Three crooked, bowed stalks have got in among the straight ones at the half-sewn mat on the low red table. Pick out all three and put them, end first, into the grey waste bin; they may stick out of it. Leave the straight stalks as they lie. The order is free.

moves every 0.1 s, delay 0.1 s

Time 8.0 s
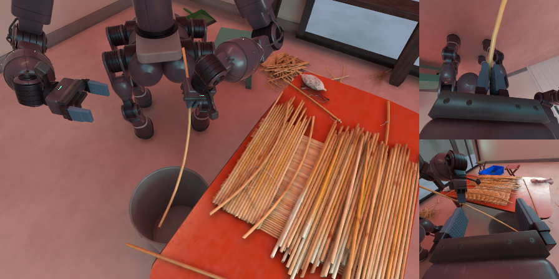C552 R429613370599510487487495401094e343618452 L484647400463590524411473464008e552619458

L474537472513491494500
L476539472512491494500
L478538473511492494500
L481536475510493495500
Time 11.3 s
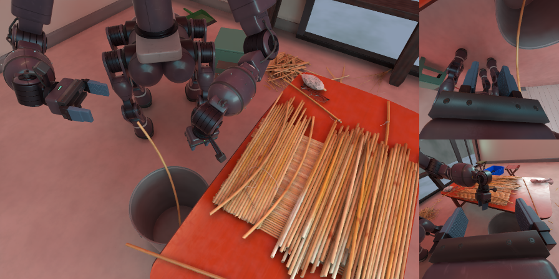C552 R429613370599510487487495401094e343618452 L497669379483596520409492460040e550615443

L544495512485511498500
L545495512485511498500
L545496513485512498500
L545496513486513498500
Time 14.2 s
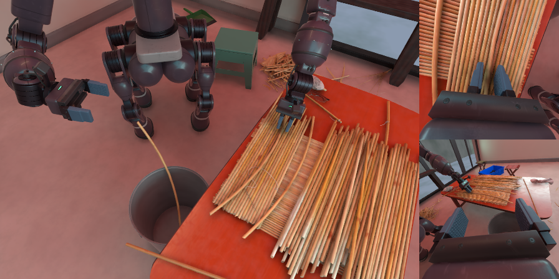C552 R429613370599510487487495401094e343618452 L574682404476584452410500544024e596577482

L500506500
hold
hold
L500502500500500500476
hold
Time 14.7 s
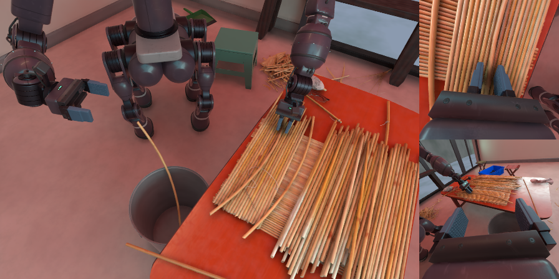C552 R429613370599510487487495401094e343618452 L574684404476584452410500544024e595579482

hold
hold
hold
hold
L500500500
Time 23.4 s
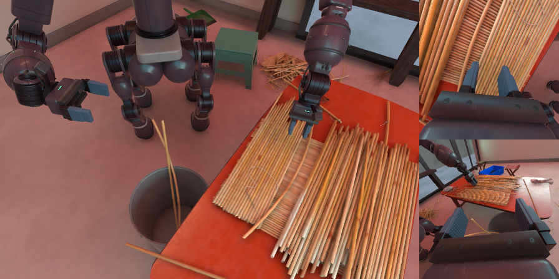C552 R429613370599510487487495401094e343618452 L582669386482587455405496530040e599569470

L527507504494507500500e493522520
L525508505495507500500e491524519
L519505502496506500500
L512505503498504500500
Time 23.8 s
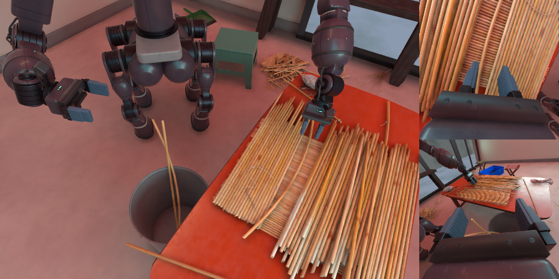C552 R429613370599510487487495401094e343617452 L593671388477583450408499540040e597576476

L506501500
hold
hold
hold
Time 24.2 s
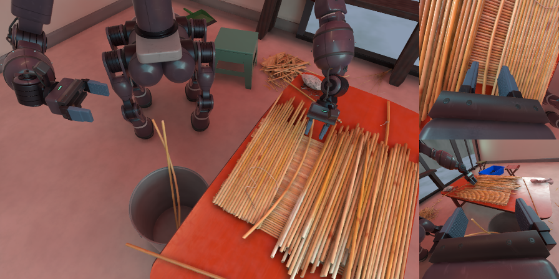C552 R429613370599510487487495401094e343618452 L596673389475583449410500543040e595579478

L500508499500501500484
L501516499
L500524500500501500500
L500524500
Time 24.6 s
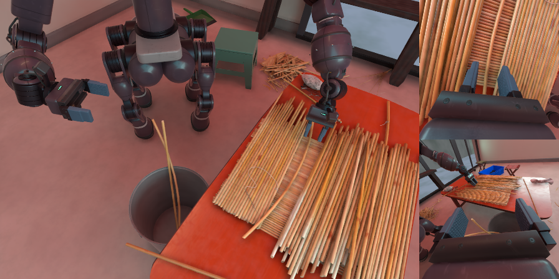C552 R429614370599510487487495401094e343618452 L597677388475583450410499544040e594582477

L500521500
L501516500
L500511500
L500507500
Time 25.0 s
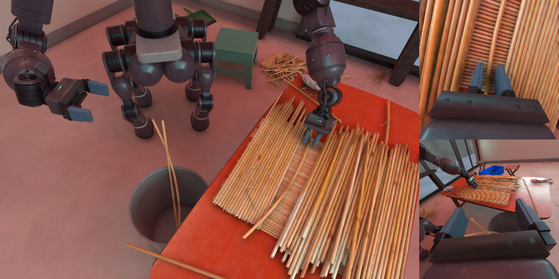C552 R429613370599510487487495401094e343618452 L597685388475582449410500545024e589590475

hold
L500502500
hold
hold
L500501500500500500476
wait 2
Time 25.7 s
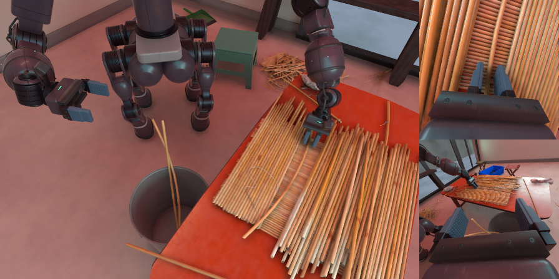C552 R429613370599510487487495401094e343618452 L597686388475582449410500544024e588591475

L500499500
L500493500
L500484500
L501472500
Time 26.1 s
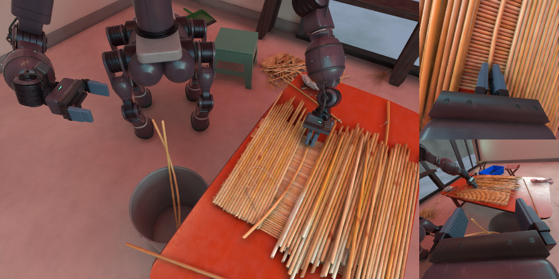C552 R429614370599510487487495401094e343618452 L597685388475583449410500544008e589590475

L500465501
L500467500
L499475500
L499488500
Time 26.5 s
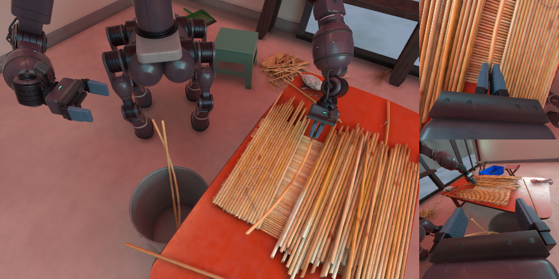C552 R429613370599510487487495401094e343618452 L597672388475583449410501544008e595579478

hold
hold
L500500500
L499498501
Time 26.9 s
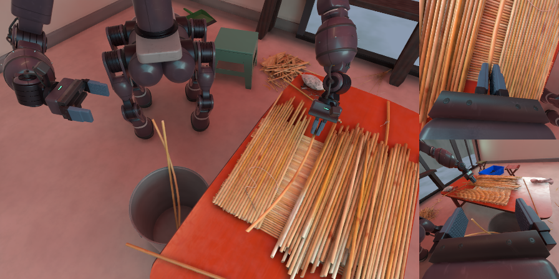C552 R429613370599510487487495401094e343618452 L597669388475583449410500544008e597576478

L490492504502501502500
L479484507504502505500
L469476511506503507500
L462471514507503508500
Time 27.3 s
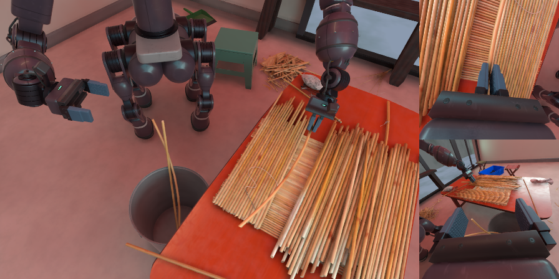C552 R429613370599510487487495401094e343618452 L591664390471583453411495546008e598572479

L458468515509503509500
L455466515511502509500
L454466514512502509500
L453467514512501508500
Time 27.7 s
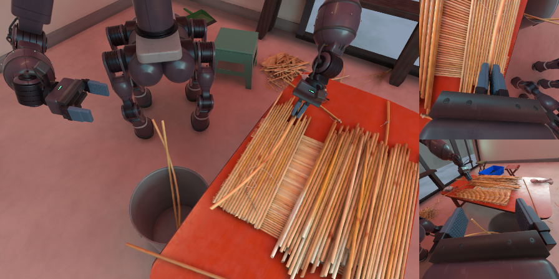C552 R429613370599510487487495401094e343618452 L573651396460585465414478547008e603558478

L452469514514500507500
L452470512515499506500
L451472510516498505500
L450474508517497504500
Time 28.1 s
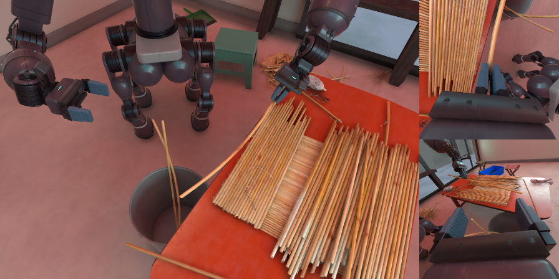C552 R429613370599510487487495401094e343618452 L554639402452586481417462540008e604547474

L450479506518495502500
L451483503518494501500
L453489500518493500500
L455493496518493500500
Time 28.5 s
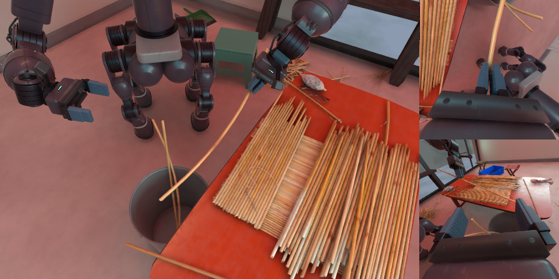C552 R429613370599510487487495401094e343618452 L533630404450587500416452523008e603550468

L456499493518492499500
L457504491517491498500
L458509489516490497500e478536464
L459513486516489496500
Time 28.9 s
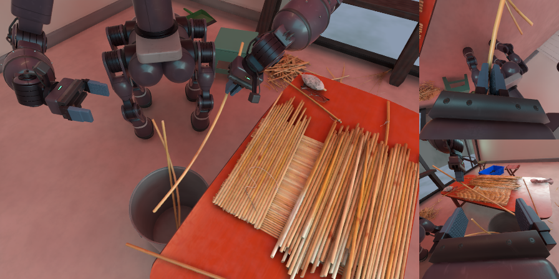C552 R429613370599510487487495401094e343618452 L515631401451586516413450500008e597566456

L459517484515488496500
L459521483514488496500
L460525481513487496500
L460528479513487496500
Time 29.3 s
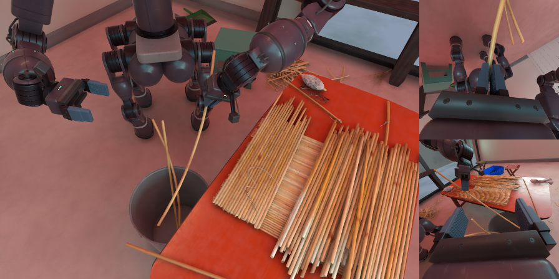C552 R429613370599510487487495401094e343618452 L498638394452584526413458475008e585580441

L461531478512487496500
L461533478511487496500
L462536477510486496500
L464537477509486496500
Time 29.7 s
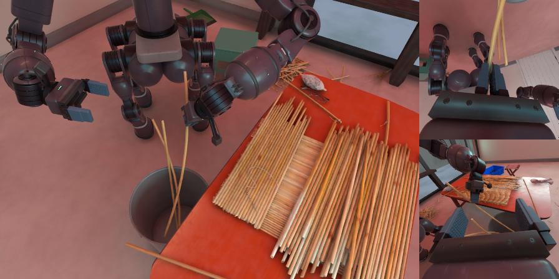C552 R429613370599510487487495401094e343618452 L482652385451581532418469452008e568593430

L465538477508487496500
L466538478508488497500
L469536479506488497500
L473533481505489497500
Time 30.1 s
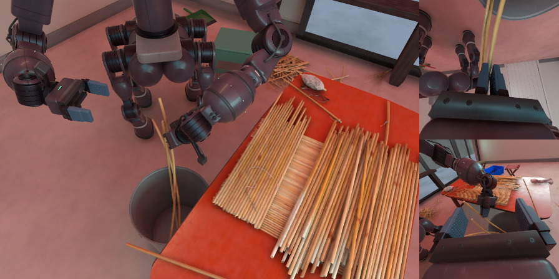C552 R429613370599510487487495401094e343618452 L467667376449579534427481434008e549602422

L476529483504491497500
L479526485503492498500
L484521488502493498500
L489517491501495499500
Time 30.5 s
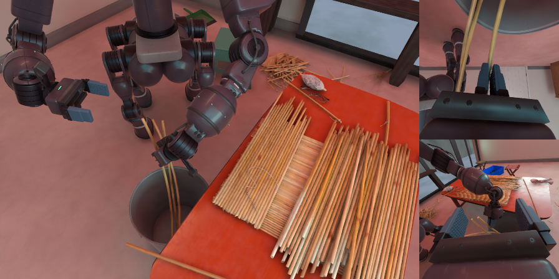C552 R429613370599510487487495401094e343618452 L458679369447579532436488425008e531606417

L492511493501497499500
L495508496501498499500
L497503498
hold
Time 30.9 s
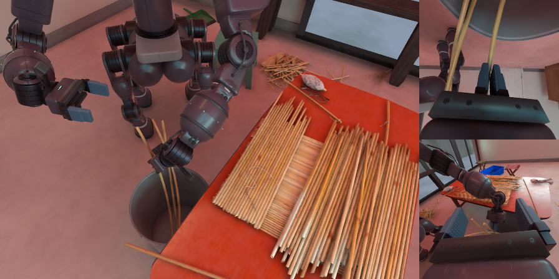C552 R429613370599510487487495401094e343618452 L454683367447579531439490422008e522606416

hold
hold
L500500500500499500532
hold
L500500500500500500500
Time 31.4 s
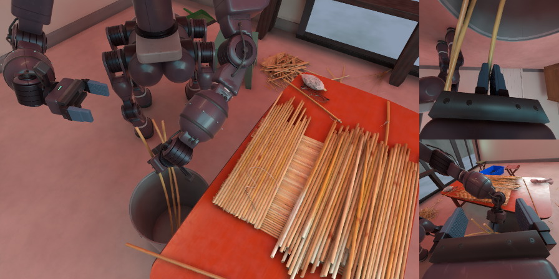C552 R429613370599510487487495401094e343618452 L454683367447579531439490421008e522606416

hold
hold
hold
hold
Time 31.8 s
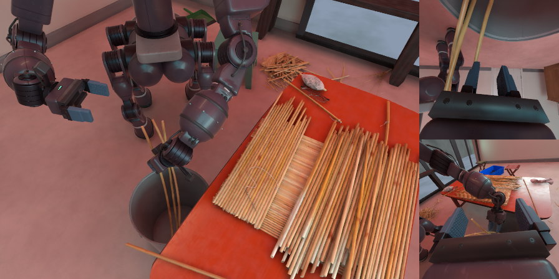C552 R429613370599510487487495401094e343618452 L454683367447579531439490421040e522606416

hold
L501499500
L505494497
L510487495
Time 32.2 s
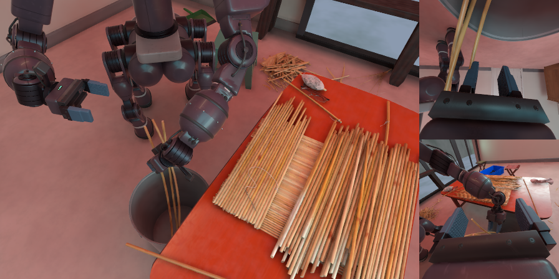C552 R429613370599510487487495401094e343618452 L455683367447579531439490421040e522606416

L515479493
L519475493500500500540
L523470493500500500540
L526467494500500500540
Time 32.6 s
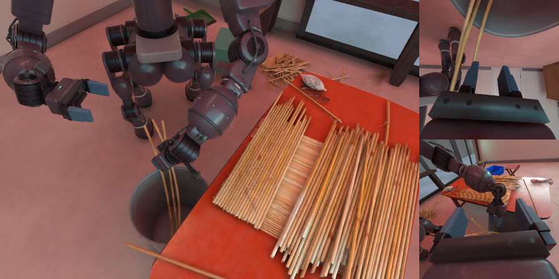C552 R429613370599510487487495401094e343618452 L462672364447579531439490421045e533603415

L530464495501500501540
L530464496501500501535
L527469497
L522474498
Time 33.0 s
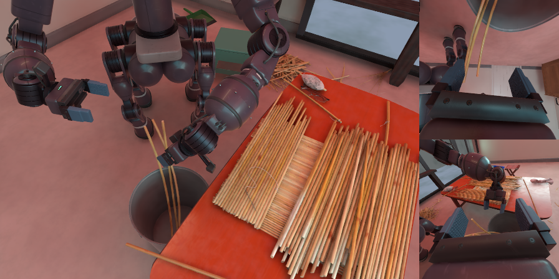C552 R429613370599510487487495401094e343618452 L473659362446579531439490421094e544598415

L516482498
L510488499
L505494500
hold
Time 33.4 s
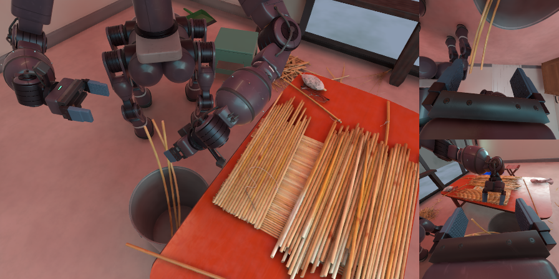C552 R429613370599510487487495401094e343618452 L479652362446579531439490421094e552595416

hold
hold
hold
hold
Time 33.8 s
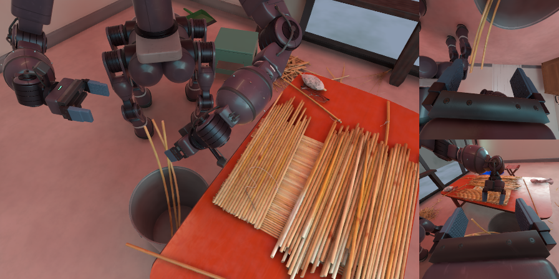C552 R429613370599510487487495401094e343618452 L479652362446578531439490421094e552594416

hold
hold
hold
hold
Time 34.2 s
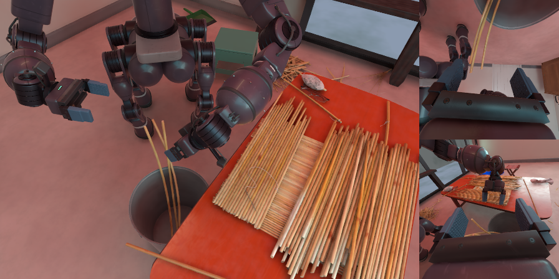C552 R429613370599510487487495401094e343618452 L479652362446578531439490421094e552594416

done
